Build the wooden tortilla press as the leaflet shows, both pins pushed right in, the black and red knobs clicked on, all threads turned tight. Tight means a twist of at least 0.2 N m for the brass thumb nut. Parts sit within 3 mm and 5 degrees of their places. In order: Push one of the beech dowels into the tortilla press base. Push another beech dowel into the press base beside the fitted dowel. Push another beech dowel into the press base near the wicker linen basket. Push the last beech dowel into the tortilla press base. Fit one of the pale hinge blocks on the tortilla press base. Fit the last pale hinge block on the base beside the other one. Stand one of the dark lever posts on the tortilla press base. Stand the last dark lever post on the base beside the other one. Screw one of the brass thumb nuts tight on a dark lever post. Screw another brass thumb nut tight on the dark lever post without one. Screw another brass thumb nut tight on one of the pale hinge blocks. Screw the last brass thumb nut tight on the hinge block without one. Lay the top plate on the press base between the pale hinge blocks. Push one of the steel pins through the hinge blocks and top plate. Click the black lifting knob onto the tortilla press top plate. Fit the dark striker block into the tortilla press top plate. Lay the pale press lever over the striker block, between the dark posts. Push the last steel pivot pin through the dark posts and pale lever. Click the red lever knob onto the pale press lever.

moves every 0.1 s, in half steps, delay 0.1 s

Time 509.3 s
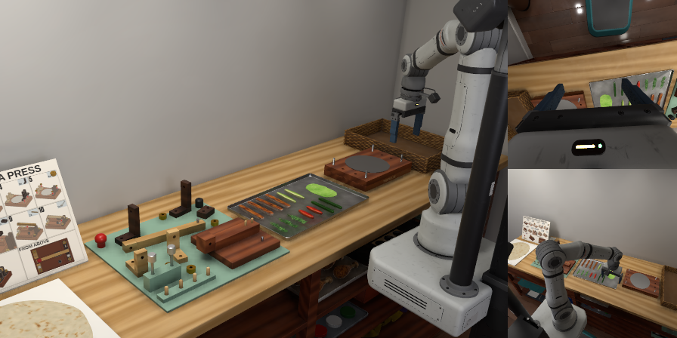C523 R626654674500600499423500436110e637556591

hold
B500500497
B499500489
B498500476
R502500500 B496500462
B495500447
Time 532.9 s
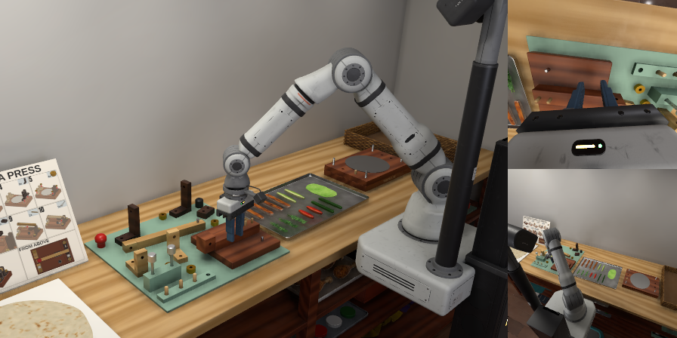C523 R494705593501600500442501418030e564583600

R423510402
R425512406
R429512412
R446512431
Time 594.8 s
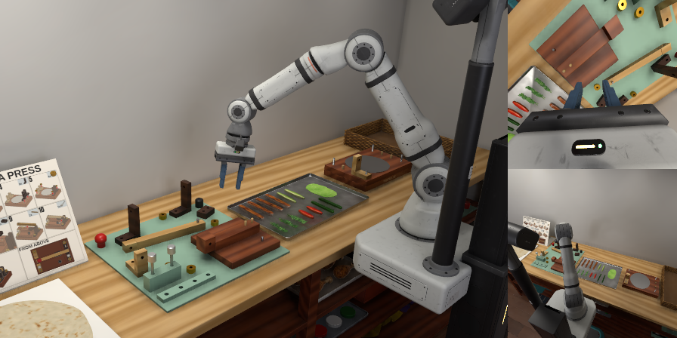C523 R488681624488599489402486488038e573575617

R407526415490548499500
R407526413490548499500
R407526413490548499500
R407526415490548499500
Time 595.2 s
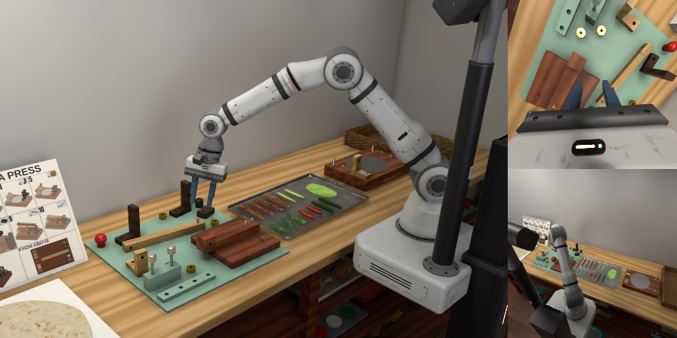C523 R468687605486598487404489524038e559586609

R407526415490548499500
R408528417488548499500
R410528417488546499500
R414526422490544499500
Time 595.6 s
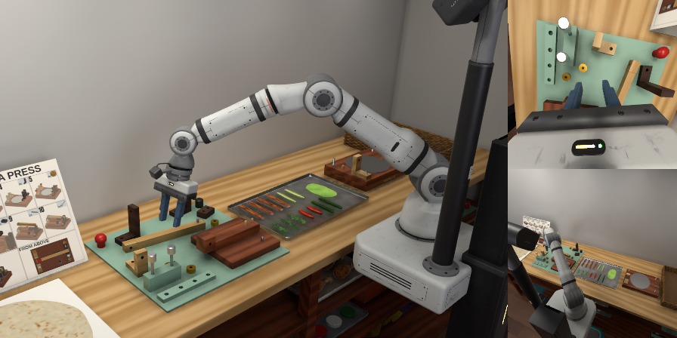C523 R449692587483597485418495558038e546603601

R433524439492534498500
R456520460494522498500
R477512483496512500500
R492508494
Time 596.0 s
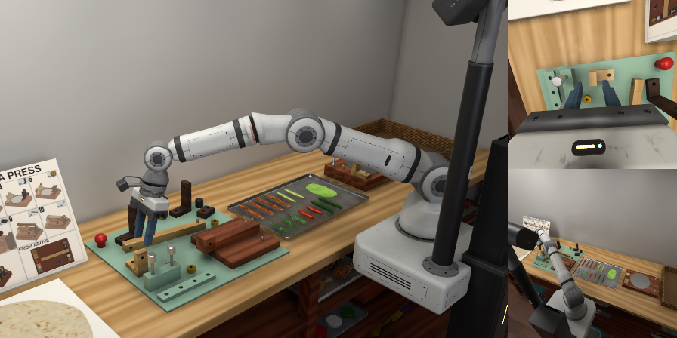C523 R434697573482597484436500577038e536624594

hold
hold
hold
R500512502
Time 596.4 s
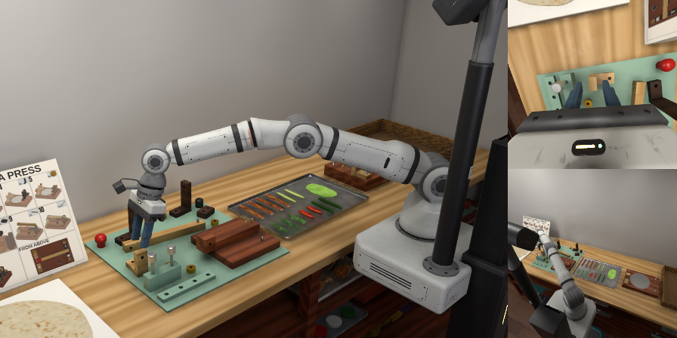C523 R433698572481597484437501578038e536626594

R500528502
R500542500
R500546500500498502500
R502542500
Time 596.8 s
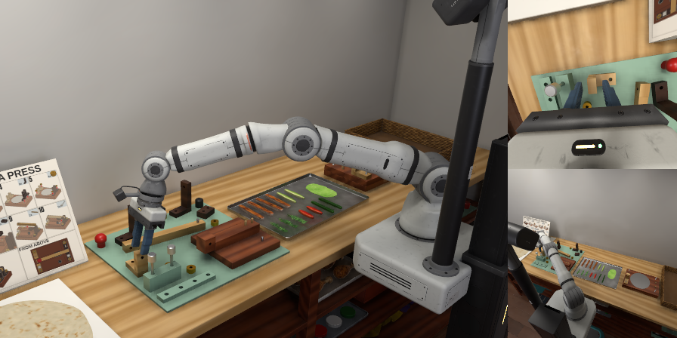C523 R433705573481597484437501578038e535628594

R500532500
R500518500
hold
hold
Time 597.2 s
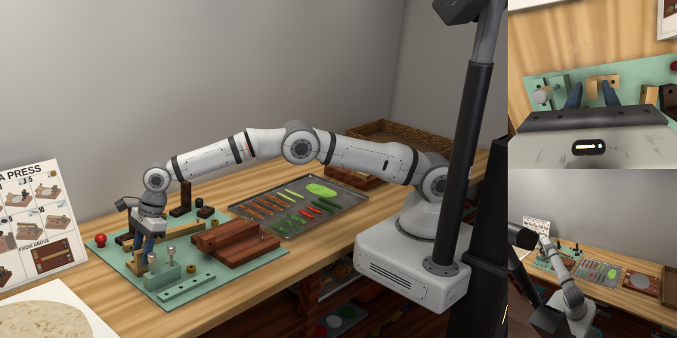C523 R433710573480597484436500577038e534630594

R500498500498500500462
hold
hold
hold
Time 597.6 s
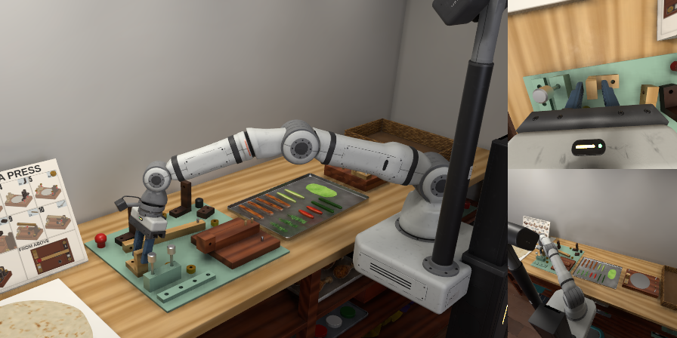C523 R433710573480596483436501577030e534630594

hold
hold
hold
hold
R502484500
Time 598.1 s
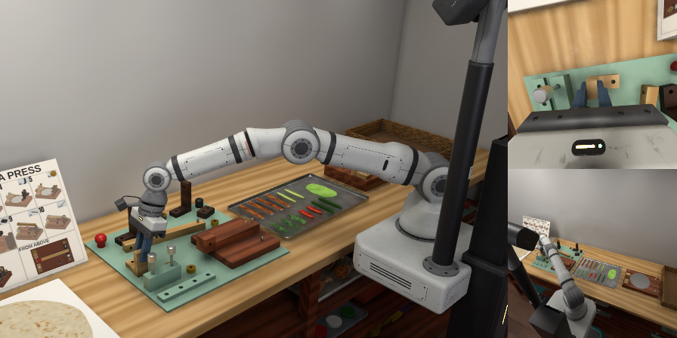C523 R433710573480596483436501577018e534630594

R504466504
R521452521
R540454544
R562466569
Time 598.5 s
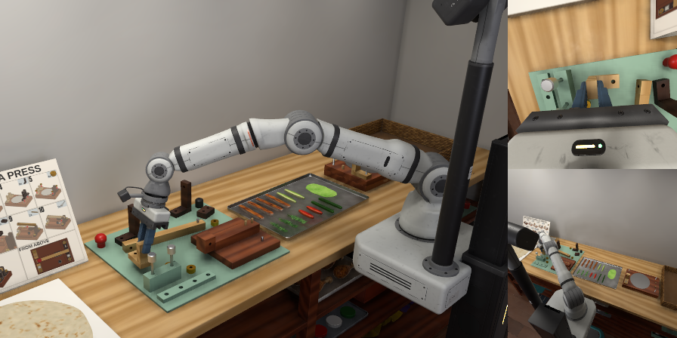C523 R436703576480596483436501577018e536623595

R579482586
R587488594500498498500
R589490595
R589492595
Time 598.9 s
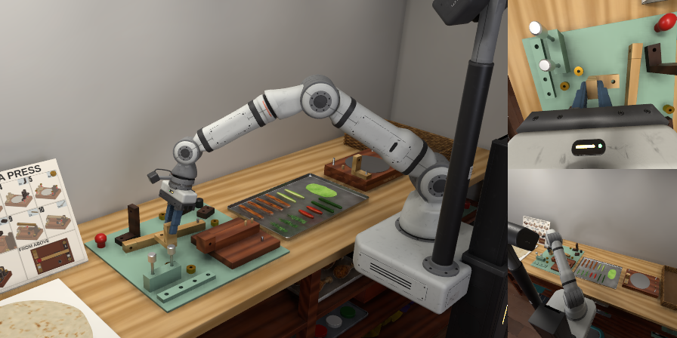C523 R453699594480596482436501577018e546602604

R589492595
R589492595502498500500
R589492595
R589492595
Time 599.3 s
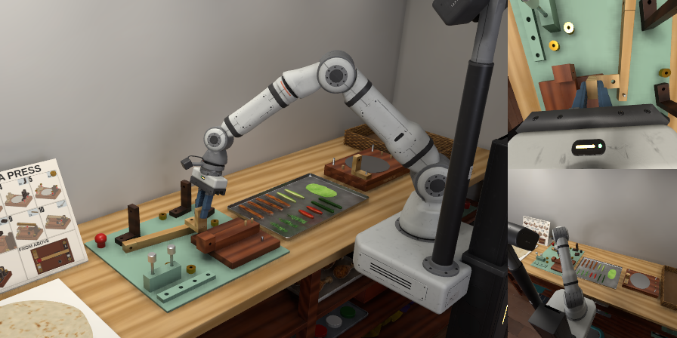C523 R472697615480596483435500576018e558588614

R589492595500498498500
R587492596
R587492596
R589492595
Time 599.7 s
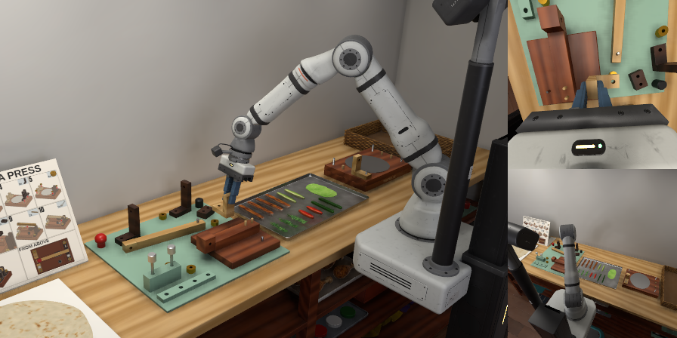C523 R492696636480596482435501576018e569579624

R589492595
R587492596500498500500
R587492596
R587492598
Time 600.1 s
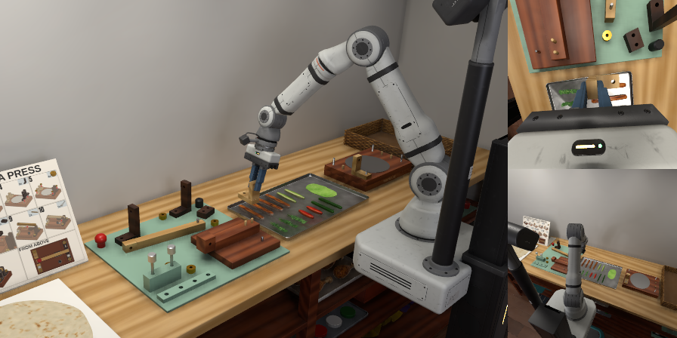C523 R511694657480596482434501575018e580574633

R587490598
R589492595502498498500
R589492595
R587492598
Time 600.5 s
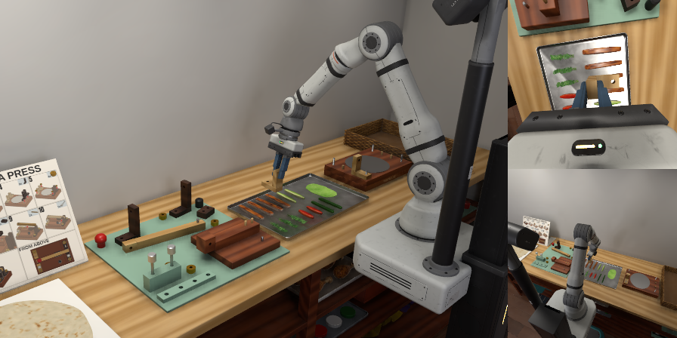C523 R530692677480596482433500575018e590571641

R587492598
R589492597500498500500
R589490597
R587492598
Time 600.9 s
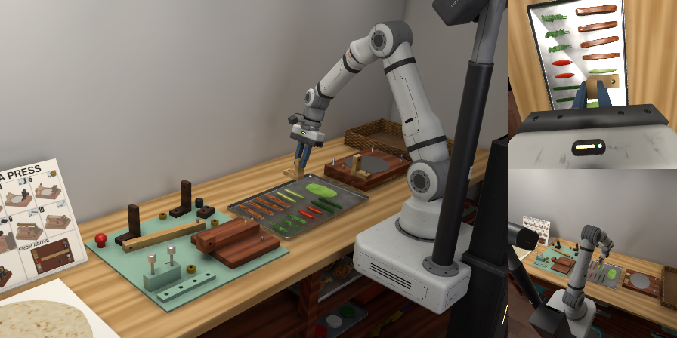C523 R549690698480596481433500574018e599572650

R587492596
R587492596500498498500
R589492597
R589492597
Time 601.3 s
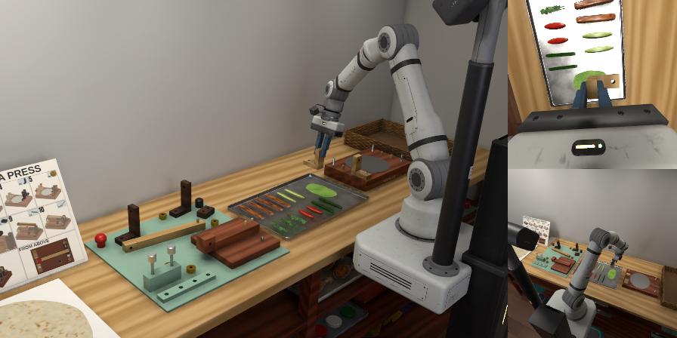C523 R568688719480596481432501573018e607575660

R587492594
R583492590
R576496582
R555502559
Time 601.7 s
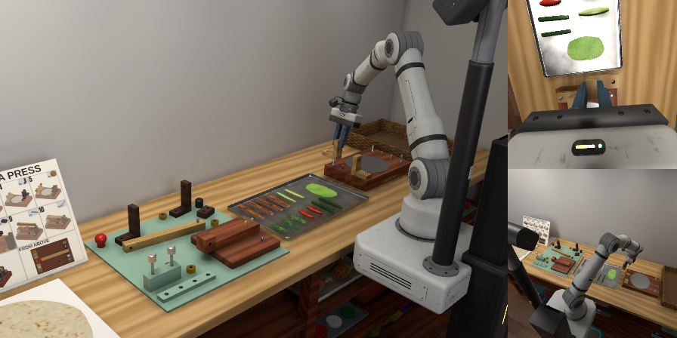C523 R587687739480596481432501573018e615582671

R532508534502498500500
R511508513
R502506504
R500504500
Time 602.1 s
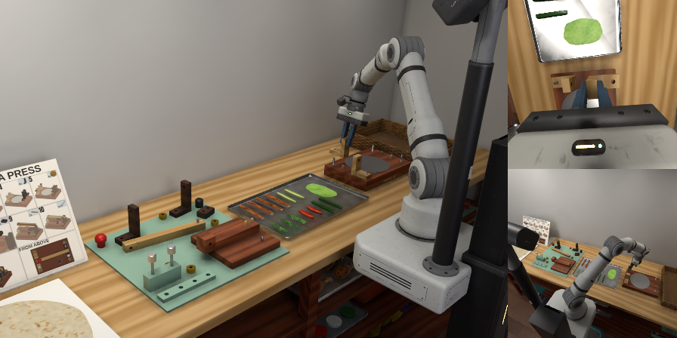C523 R593688746480596481431500573018e618586677

hold
hold
hold
R500508498
R500516498498500500500
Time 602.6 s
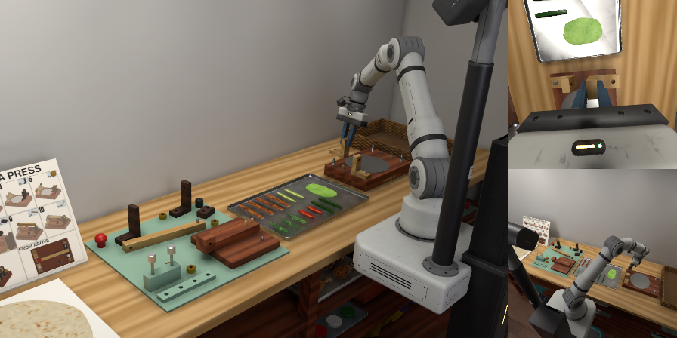C523 R593689746480596481431500573018e618586677

R500522500
R500524500
R500520500
R500516500
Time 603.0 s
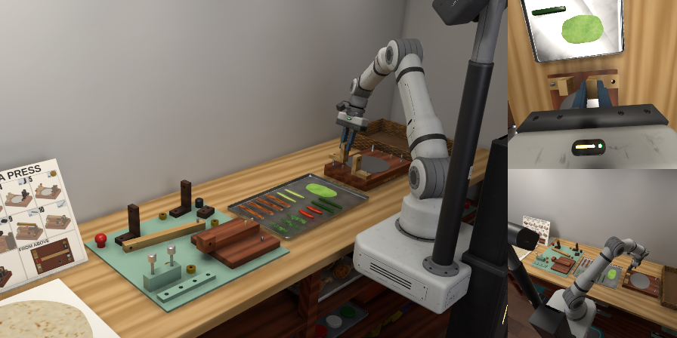C523 R593694746480596480431501573018e618588679

hold
hold
hold
hold
R500500500
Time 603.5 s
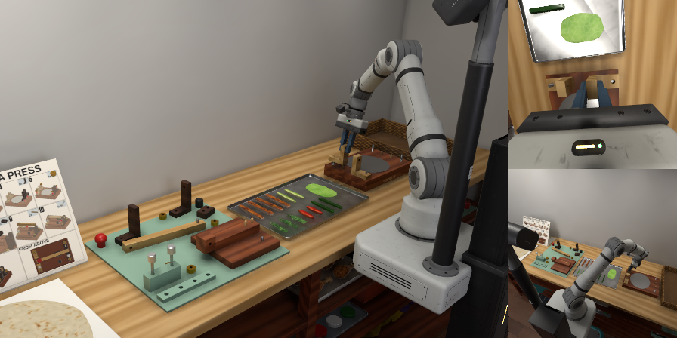C523 R593695746480596480431501573018e618589680

R500508500
R500520500
R500526500
R500524500
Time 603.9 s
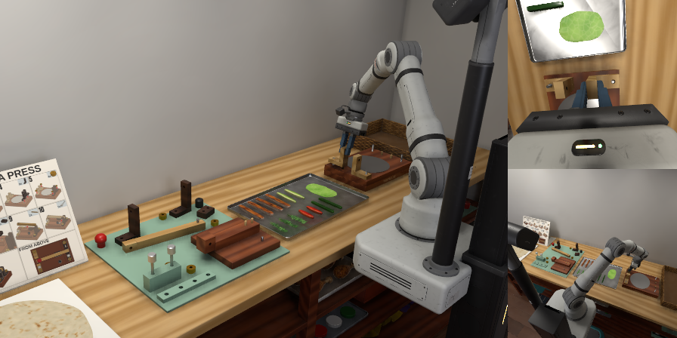C523 R593698746480596480431501573018e618590681

R500516500
hold
R500504500
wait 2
R500504500500500500512
hold
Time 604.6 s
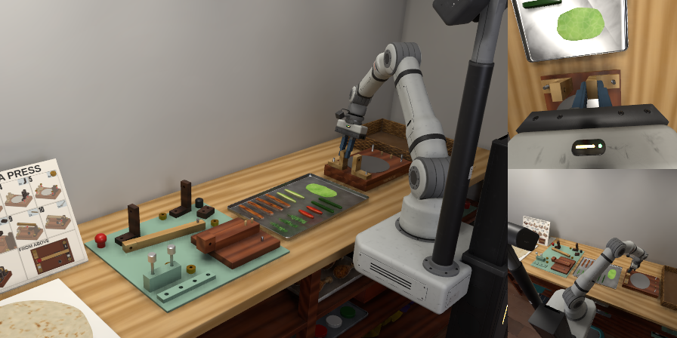C523 R593701746480596481431501573018e617592682

hold
hold
hold
hold
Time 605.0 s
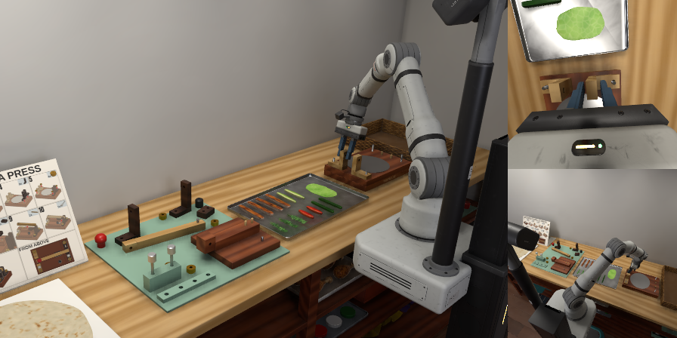C523 R593701746480596481431501573030e617592682

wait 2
R500476500
R500448500
R496418498
R486404495500498500508
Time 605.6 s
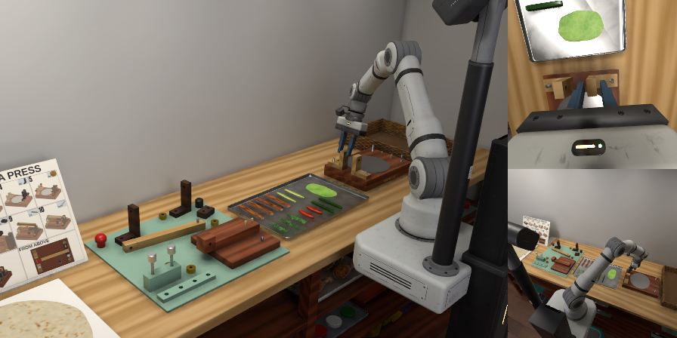C523 R592696746480596481431501573030e618590680

R457422490502490498500
R425452486506482498500
R397482481506476498500
R383498476506472496500
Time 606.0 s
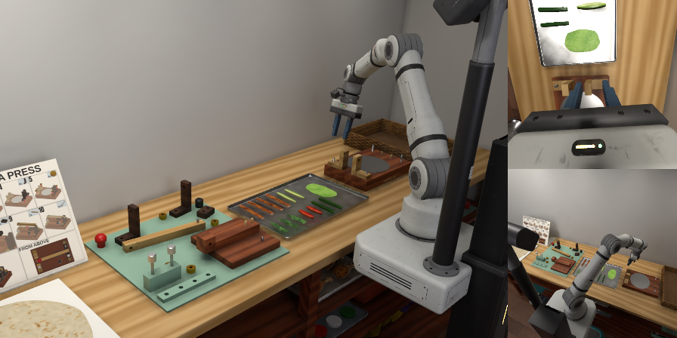C523 R584680744483597482426500568038e614584673

R376506474506470496500
R374508475508470498500
R374508473508470498500
R378506468510470497500
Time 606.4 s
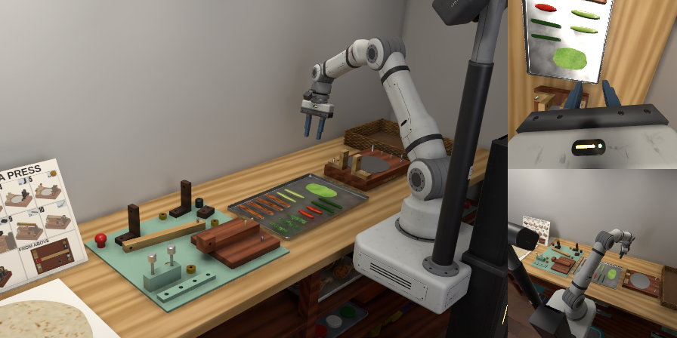C523 R557681739490598483413499550038e600586671

R378508464510470497500
R380508462512472497500
R382508458512472499500
R381508454512470499500
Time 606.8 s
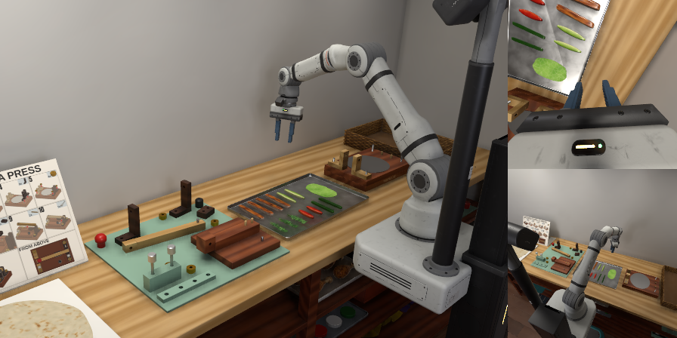C523 R531682731495599489404499529038e585591668

R383508450512470499500
R385508446514472499500
R387506442514472501500
R390506436514472501500
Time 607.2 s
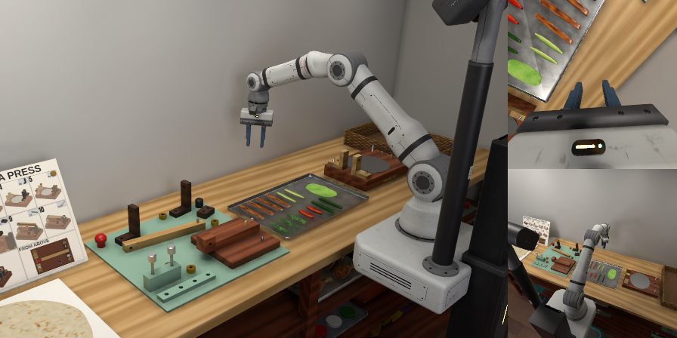C523 R505684721498600498400498507038e571597661

R392506434514474503500
R394508429514474503500
R398506425514474503500
R400506421514474503500
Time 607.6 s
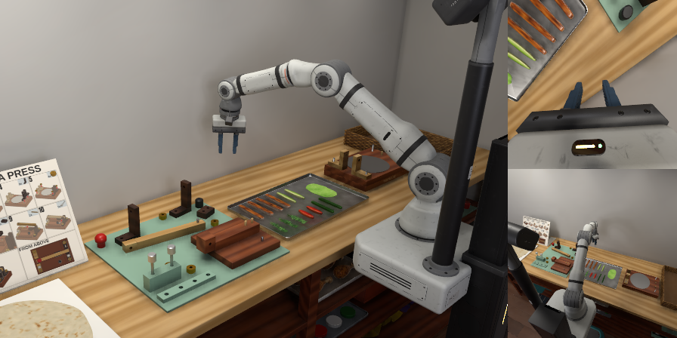C523 R482686706496600508401497487038e559603652

R404504417514474503500
R405504413514474505500
R409504409514474505500
R413502406514474505500
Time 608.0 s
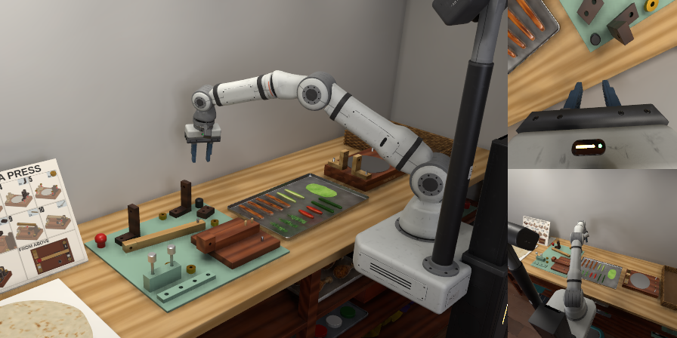C523 R460687688491598517406498467038e549610642

R417502402512474507500
R421502398512476507500
R424502396514476507500
R428502392514476507500
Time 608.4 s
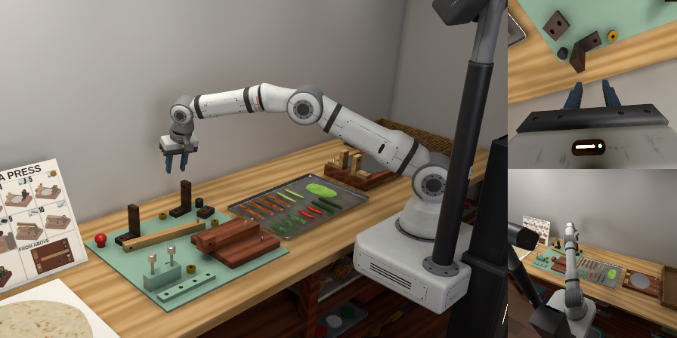C523 R442688667483595525414498450038e541617629

R434500389513476509500
R438498387513476509500
R444500387513476509500
R450502390511478509500
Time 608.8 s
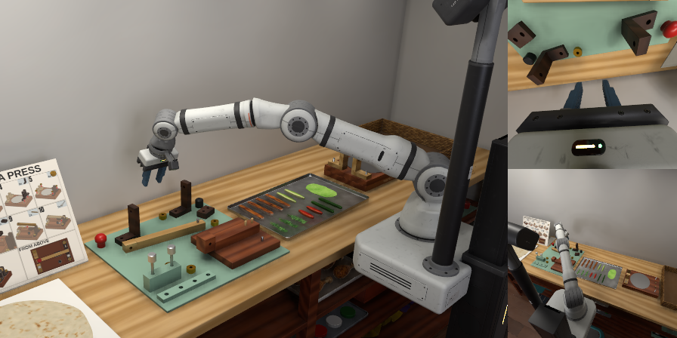C523 R428688643473591531424499435038e536624616

R463502412508484508500
R475504441506490506500
R486506471504494504500
R496506492
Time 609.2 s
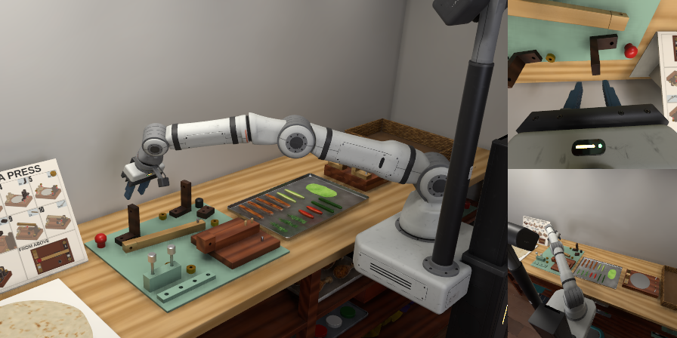C523 R419689624464587533433500426038e533631605

hold
hold
hold
hold
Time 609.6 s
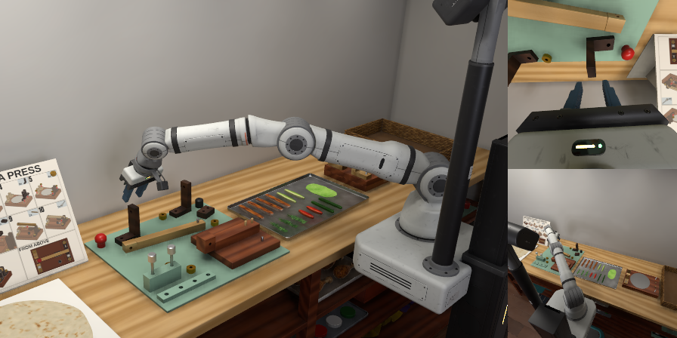C523 R419690623463587533434501425038e533631605

hold
R500514500
R500530498
R500544500
R500548500
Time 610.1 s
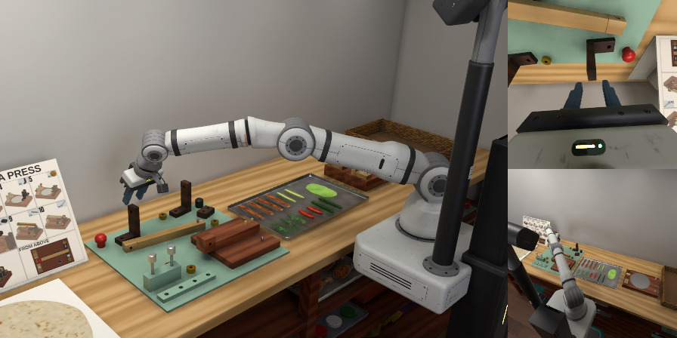C523 R419693622463587533434501425038e533632605

R502546500498500500500
R500536500
R500518500
hold
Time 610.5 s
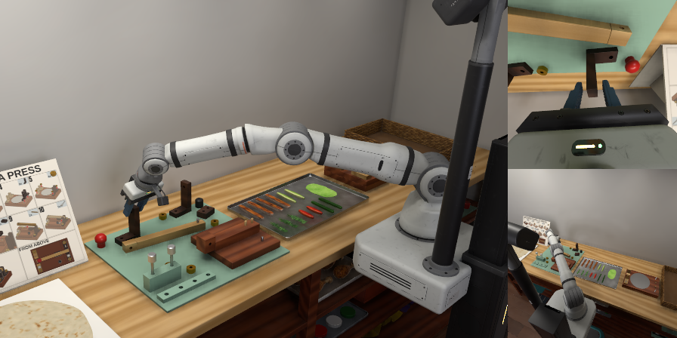C523 R419702623463587532434500425038e532635605

hold
R502500500500500500462
hold
hold
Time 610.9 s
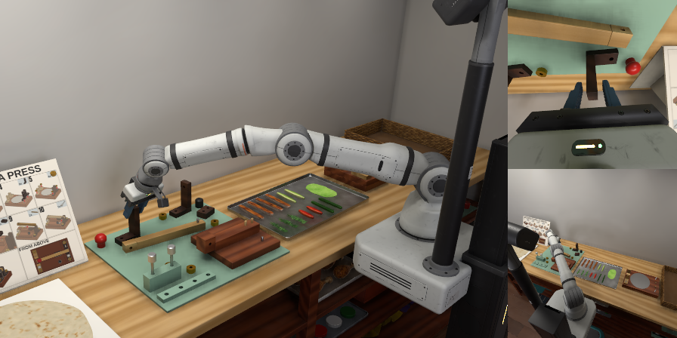C523 R419703622463587532434500425038e532636605

hold
hold
hold
hold
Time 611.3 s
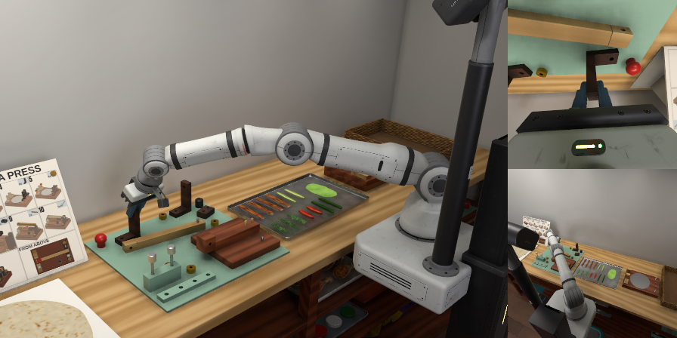C523 R419703622463587532434500425018e532635605

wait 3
R504486504
R513472509498502498500
R532452528496504492500
R553440547493504486500
